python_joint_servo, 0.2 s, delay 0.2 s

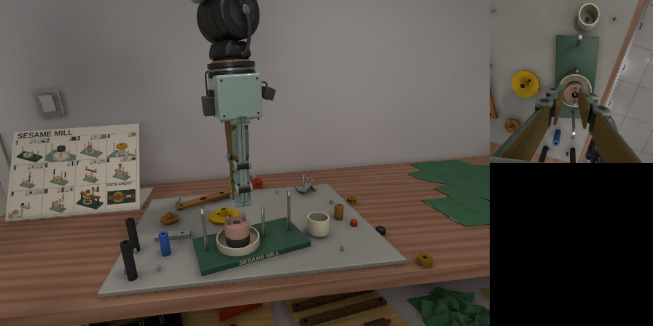R joints 57 33 114 0 33 24, 398 -575 142, 0 0 -100, -99 -15 0, 29. Torso joints 160. Base. Camera -128 -548 372, 95 -7 -30, -10 -99 -6
arm.servo_j([1.001, 0.571, 1.996, 0.001, 0.571, 0.417])
arm.gripper.move(0.029)
torso.move(0.160)
base.move(0.000, 0.000, 0.000)

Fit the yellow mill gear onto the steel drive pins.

arm.servo_j([0.922, 0.603, 1.963, 0.007, 0.572, 0.772])
arm.gripper.move(0.046)
